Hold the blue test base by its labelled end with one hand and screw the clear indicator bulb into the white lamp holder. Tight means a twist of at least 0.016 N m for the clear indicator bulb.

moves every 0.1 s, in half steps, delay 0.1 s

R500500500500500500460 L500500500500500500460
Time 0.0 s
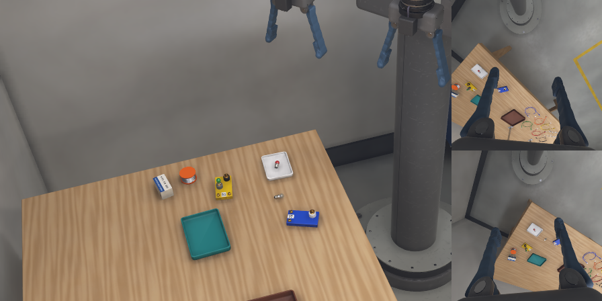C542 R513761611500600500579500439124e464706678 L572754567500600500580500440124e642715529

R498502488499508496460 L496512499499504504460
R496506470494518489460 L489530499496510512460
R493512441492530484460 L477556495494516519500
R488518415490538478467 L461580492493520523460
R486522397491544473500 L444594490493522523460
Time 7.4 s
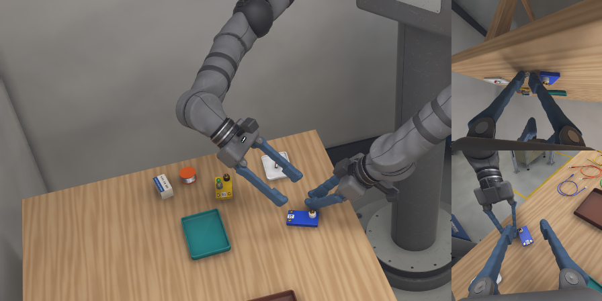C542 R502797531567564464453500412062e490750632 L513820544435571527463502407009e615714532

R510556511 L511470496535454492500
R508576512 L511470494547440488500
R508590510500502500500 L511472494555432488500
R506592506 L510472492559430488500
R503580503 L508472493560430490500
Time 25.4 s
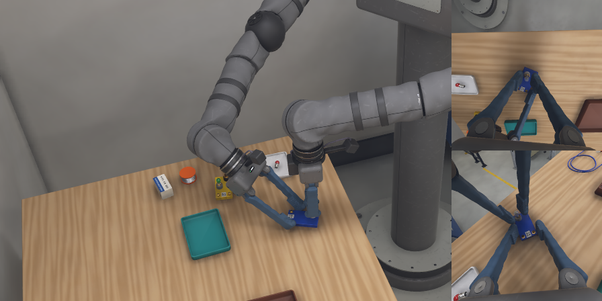C542 R504821534568564464452501412041e496760630 L513816534500600500509500400018e596739538

L500500500500492500489
hold
hold
hold
hold
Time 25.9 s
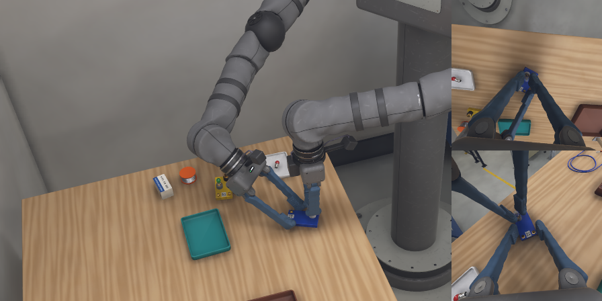C542 R504821534568564464452500412041e496760630 L513816534500600500512500401009e596739538

hold
L500500500500508500497
L500500500500544500500
L500500500500586500500
L500500500500618500500
L500500500500632500500
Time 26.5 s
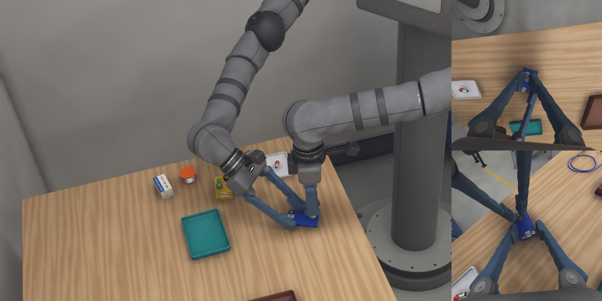C542 R504821534568564464452500412041e496760630 L513816534500600500476500403009e596737538

L501500502500638500500
L501500502500640500500
L501500502500642500500
L500500500500642500500
L500500500500642500500
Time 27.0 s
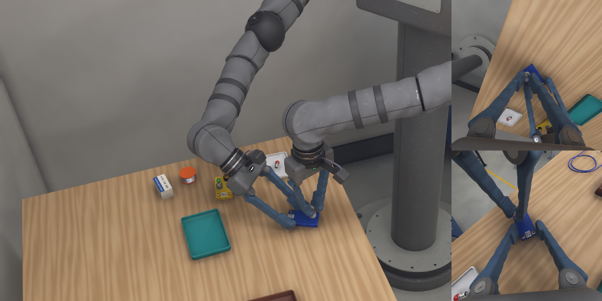C542 R504821534568564464453500412041e496760630 L513816534500600500406500465009e595734538

L500500500500640500500
L501500502500640500500
L501500502500640500500
L501500502500642500500
L501500502500634500500
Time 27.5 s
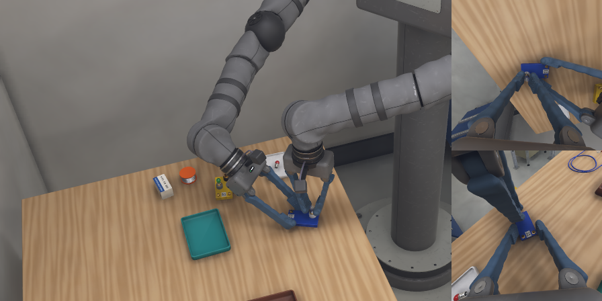C542 R504821534568564464453500412041e496760630 L513816534500600500418500558009e594731539

L501500502500598500500
hold
hold
R499500498500502500500
hold
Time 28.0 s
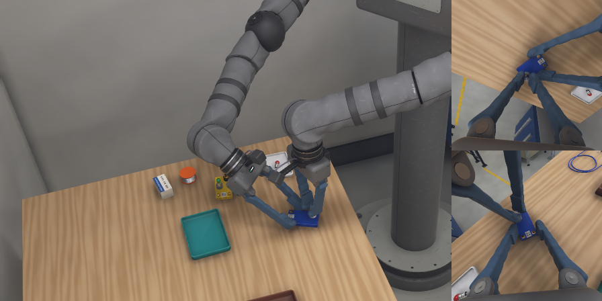C542 R504821534568564464453501412041e496760630 L513816534500600499450501587009e593730539

hold
hold
L500500500500500500509
hold
hold
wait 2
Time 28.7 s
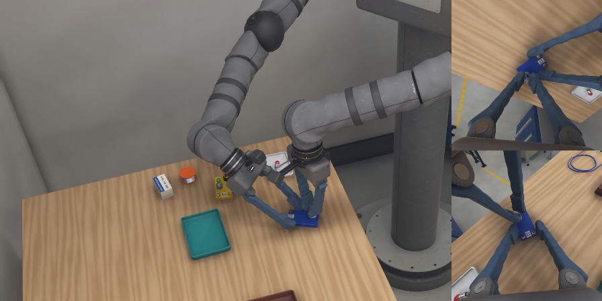C542 R504821534568564464452501412041e495761631 L513817534500600499450501587016e593730539

hold
L500500500501492502500
L500500500501456502500
L500500500500414500500
L500500500500382500500
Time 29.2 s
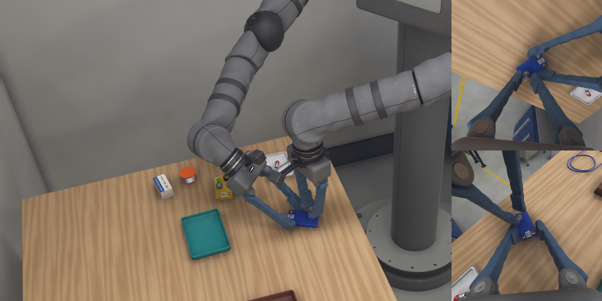C542 R504821533567564463452501412041e495761631 L513817534500600500440500580018e594730539

L500500500500368500500
L500500500500362500500
L500500500500360500500
L500500500500360500500
L502500499500360500500
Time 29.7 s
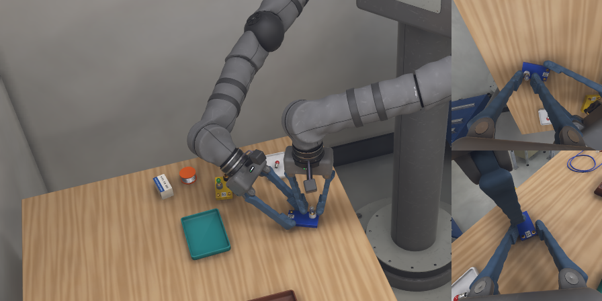C542 R504821533567564463452501412041e495761631 L513816534500600500400500501018e594733539

L502500499500360500500
L500500500500358500500
L500500500500358500500
L500500500500358500500
L500500500500360500500
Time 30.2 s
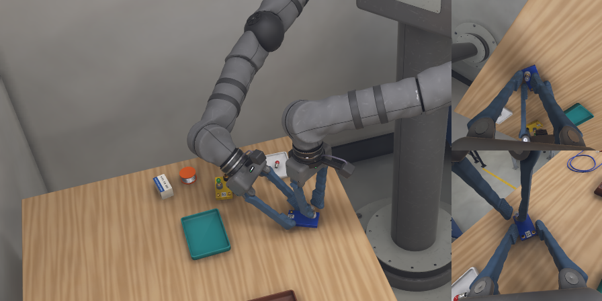C542 R504821533567564463452501412041e495761631 L513816534500600500443500418018e595736538

L500502500500366500500
L500500500500402500500
L500500500
hold
L500502500500492500490
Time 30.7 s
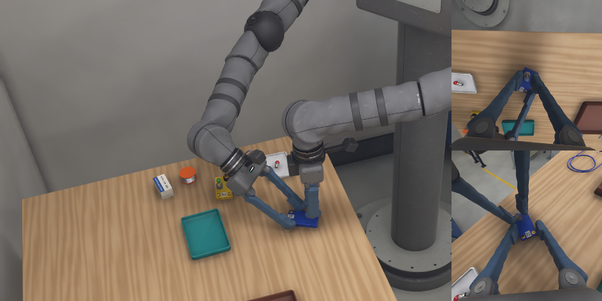C542 R504821533567564463452501412041e495761631 L513816534500600500510500401018e596739538

L500500500500498500500
hold
hold
hold
hold
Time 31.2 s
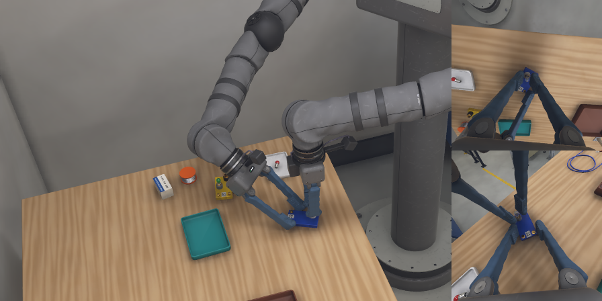C542 R504821534568564463452500412041e495761631 L513816534500600500512500401010e596739538

L501500502500500500497
hold
L500500500500508500500
L500500500500544500500
L500500500500586500500
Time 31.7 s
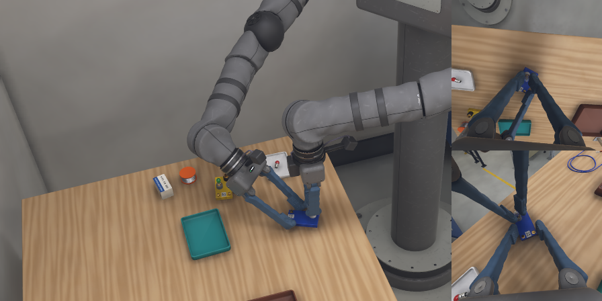C542 R504821534568564463452500412041e495761631 L513816534500600500509500400009e596738538

L500500500500618500500
L499500503500632500500
L499500503500638500500
L499500503500640500500
L501500502500642500500
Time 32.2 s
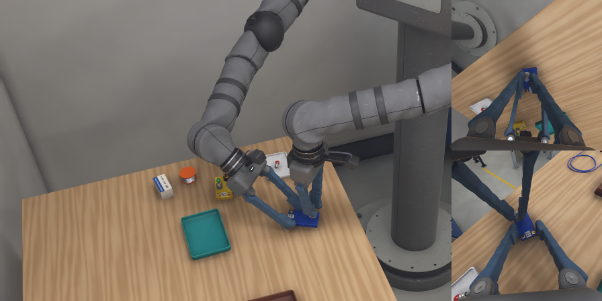C542 R504821534568564464452500412041e495761631 L513816534500600500434500425009e595735538

L501500502500642500500
L501500502500640500500
L501500502500640500500
L501500502500640500500
L501500502500642500500
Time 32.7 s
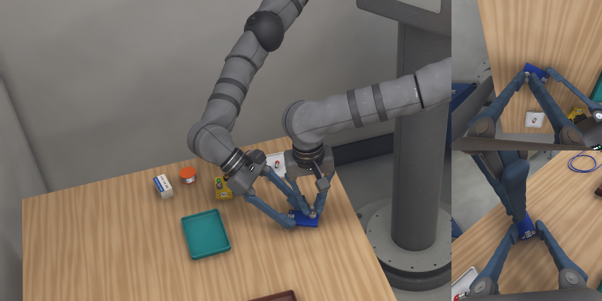C542 R504821534568564464452500412041e495761631 L513817534500600500401500513009e594732539

L501500502500642500500
L501500502500634500500
L501500502502598499500
hold
hold
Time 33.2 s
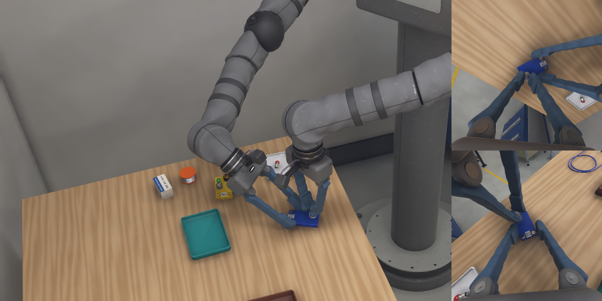C542 R504821534568564464452501412041e495761631 L513817534500600500445500584009e593730539

L501500502500508500500
hold
hold
L501500502500498500509
hold
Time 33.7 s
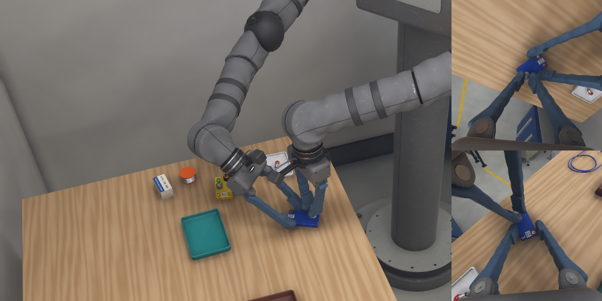C542 R504821534568564464452501412041e495761631 L513817534500600499451501587009e593730539

hold
hold
hold
hold
L499500498500494500500
L499500498500456500500
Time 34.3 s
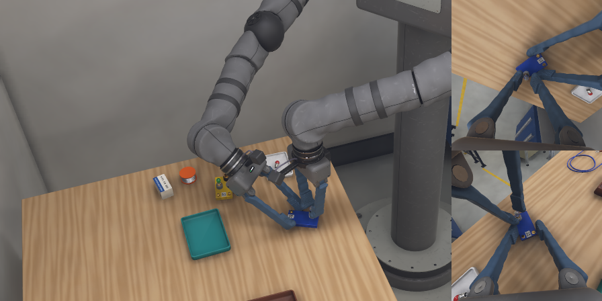C542 R504821533567564463452501412041e495761631 L513817534500600500450501586018e593730539

L500500500500414500500
L500500500500382500500
L500500500500368500500
L500500500500362500500
L500500500500360500500
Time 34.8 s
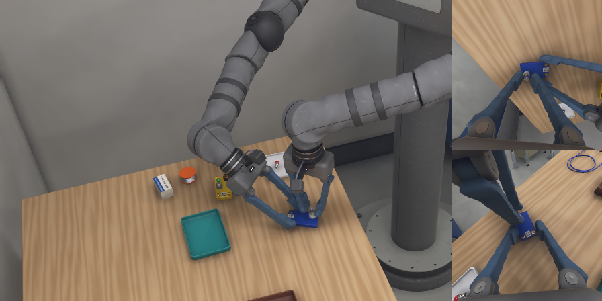C542 R504821533567564463452501412041e495761631 L513817534500600500405500531018e594732539

L500500500500358500500
L499500498498358501500
L500500500498358501500
L500500500500360500500
L500500500500360500500
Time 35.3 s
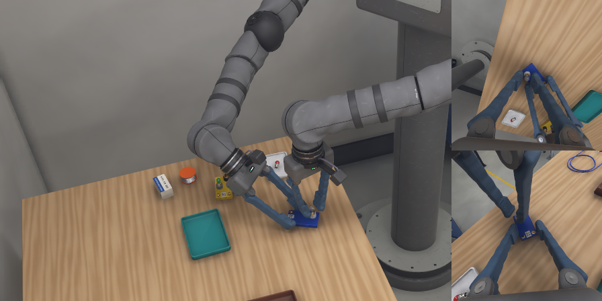C542 R504821533567564463452501412041e495761631 L513817534500600500422500438018e595735538

L500500500500358500500
L500500500500358500500
L500500500500366500500
L500500500500402500500
L500500500
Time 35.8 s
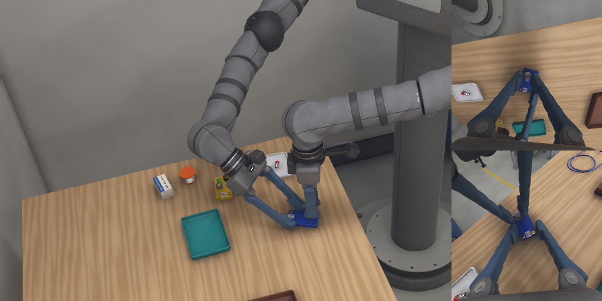C542 R504821533567564463452501412041e495761631 L513817534500600500502500400018e595738538

hold
L500500500500492500490
L500500500
hold
hold
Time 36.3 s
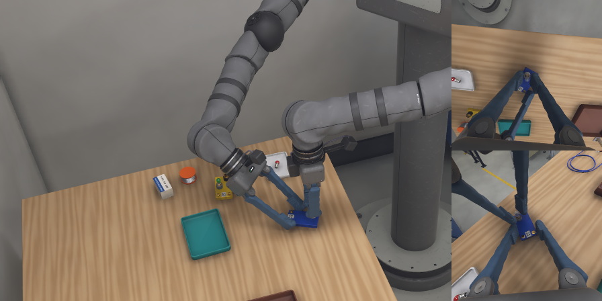C542 R504821534567564463452500412041e495761631 L513817534500600500512500401010e596738538

L501500502500500500497
hold
L501500502500508500500
L500500500500544500500
L500502500500586500500
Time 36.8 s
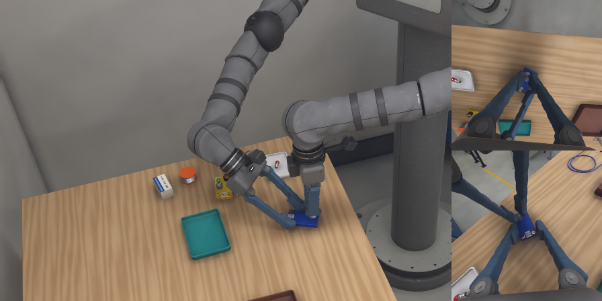C542 R504821534568564463452500412041e495761631 L513817534500600500506500400009e596738538

L500502500500618500500
L501500502500634500500
L499500503500638500500
L499500503500640500500
L499500503500640500500
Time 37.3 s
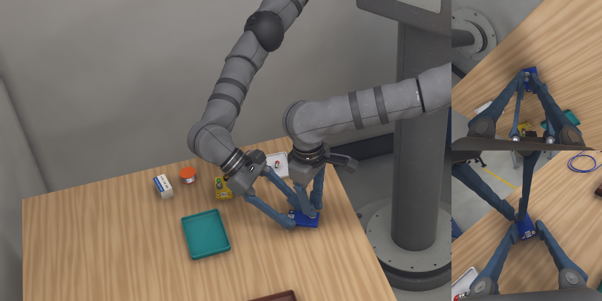C542 R504821534568564464452500412041e495761631 L513817534500600500427500431009e595735538

L501500502500642500500
L501500502500642500500
L501500502500642500500
L501500502500640500500
L501500502500640500500
